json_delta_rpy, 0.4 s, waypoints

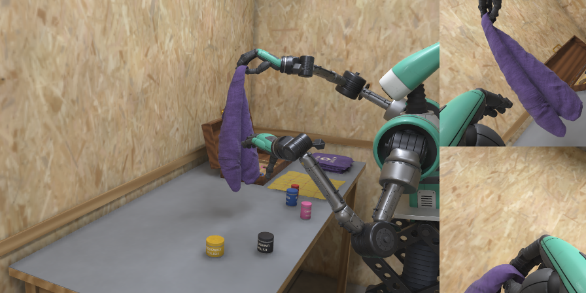R 620 159 525, 78 27 -56, 53 18 83, 0, tips 18 47 121, 20 63 127, 4 60 127, -12 53 122, -28 55 110. L 457 358 280, 49 -35 -80, -65 46 -60, 96, tips 15 12 123, 21 -106 124, 4 -106 125, -12 -107 122, -28 -104 102. Base. Camera -42 1619 690, 44 -86 -26, -89 -46 2

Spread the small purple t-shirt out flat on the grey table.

{"right": {"position": {"x": 0.1, "y": 0.9, "z": 13.4}, "rotation": {"roll": 0.3, "pitch": -1.7, "yaw": 0.6}, "thumb": {"thumb_x": 1.3, "thumb_y": 22.7, "thumb_z": -12.0}, "index": {"index_x": -0.5, "index_y": -22.4, "index_z": -8.4}, "middle": {"middle_x": 0.8, "middle_y": -11.8, "middle_z": -5.4}, "ring": {"ring_x": 0.0, "ring_y": -0.1, "ring_z": 0.0}, "little": {"little_x": 0.1, "little_y": -0.3, "little_z": 0.0}}, "left": {"position": {"x": 0.9, "y": 1.1, "z": 0.8}, "rotation": {"roll": -0.8, "pitch": -0.8, "yaw": -1.0}}}
